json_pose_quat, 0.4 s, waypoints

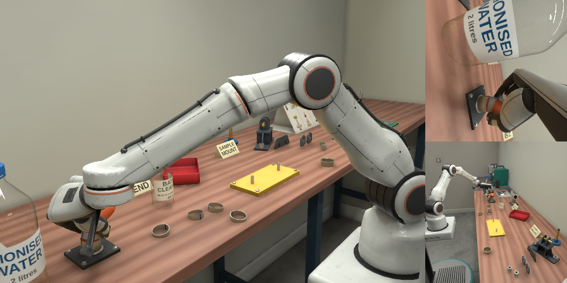R 603 469 64, 36 -52 -77, 88 46 10, 24, tips 21 36 176, 22 99 178, 9 64 89, -15 60 80, -31 60 72. Base. Camera -172 864 525, 65 -70 -29, -74 -67 -4
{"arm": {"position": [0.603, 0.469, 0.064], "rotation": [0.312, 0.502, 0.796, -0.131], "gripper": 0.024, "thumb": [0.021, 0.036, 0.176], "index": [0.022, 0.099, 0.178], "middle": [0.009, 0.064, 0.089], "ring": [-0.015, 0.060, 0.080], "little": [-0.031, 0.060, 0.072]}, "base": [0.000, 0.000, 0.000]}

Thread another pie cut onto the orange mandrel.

{"arm": {"position": [0.602, 0.472, 0.058], "rotation": [0.333, 0.489, 0.790, -0.163], "gripper": 0.009, "thumb": [0.021, 0.047, 0.174], "index": [0.023, 0.088, 0.175], "middle": [0.009, 0.063, 0.090]}}
